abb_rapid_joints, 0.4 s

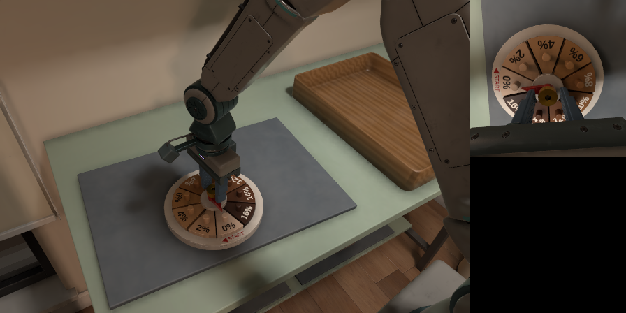R joints 1 38 11 111 -13 33 -74, 535 60 73, 0 0 -100, 100 4 0, 38. Torso joints 581. Base. Camera 110 333 639, 58 -44 -69, -59 -81 3
MoveAbsJ [1.4,37.6,11.1,110.6,-12.9,32.9,-74.0], vmax, fine, tool0;
g_MoveTo 38.2;
Set_torso [581.0];
Set_base [0.0,0.0,0.0];

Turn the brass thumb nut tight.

MoveAbsJ [1.9,37.6,11.7,110.7,-13.6,33.0,-76.0], vmax, fine, tool0;
g_MoveTo 0.2;
